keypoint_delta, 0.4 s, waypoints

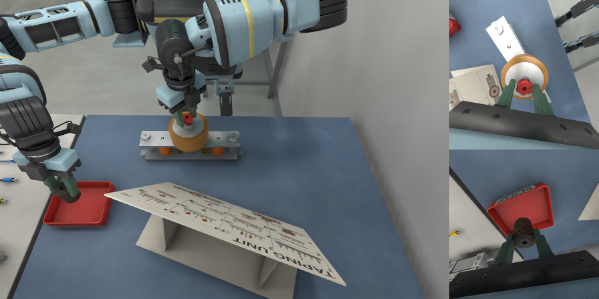R -382 542 219, -5 95 -32, 99 1 -13, 38. L -85 466 399, 0 100 0, 67 0 74, 35. Base. Camera 652, 3 84 54, 100 -4 0

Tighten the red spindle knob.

R500501500510500499490500501 L502501499474500475522500527 B500500500
